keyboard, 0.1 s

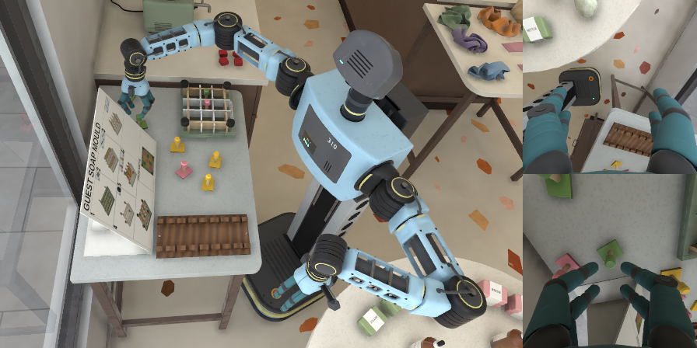R -261 1078 976, -2 99 -14, 99 0 -13, 29, tips 18 -23 131, 19 22 131, -19 23 131, -19 -23 131. L 264 981 342, 0 100 0, -89 0 -46, 112, tips 19 66 131, 19 -66 131, -19 -66 131, -19 66 131. Base. Camera 2031, 13 81 57, 99 -16 0

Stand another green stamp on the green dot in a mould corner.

R> f7 s3
